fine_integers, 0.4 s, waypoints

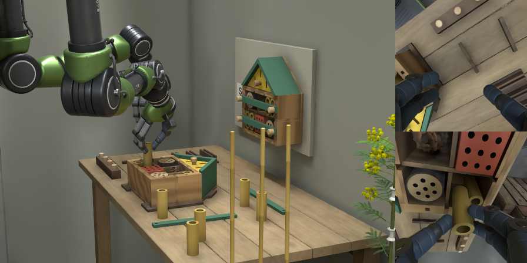R 417 131 125, -8 39 -92, -99 -9 5, 17, tips 0 -17 146, 12 16 146, -12 17 146. L 481 265 180, 0 0 -100, 74 67 0, 54, tips 0 36 145, 12 -35 147, -12 -35 147. Base. Camera -424 -1413 555, 53 82 -22, 84 -55 -1
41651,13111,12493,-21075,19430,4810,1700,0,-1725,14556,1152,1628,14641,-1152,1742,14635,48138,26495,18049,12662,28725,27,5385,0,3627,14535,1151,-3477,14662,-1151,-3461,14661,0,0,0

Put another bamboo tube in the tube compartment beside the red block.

41760,13279,9493,-21072,19431,4820,226,0,-877,14219,1152,864,14369,-1151,1160,14439,48097,26439,18008,12661,28721,41,5417,0,3538,14565,1152,-3465,14668,-1152,-3380,14665,11,18,3
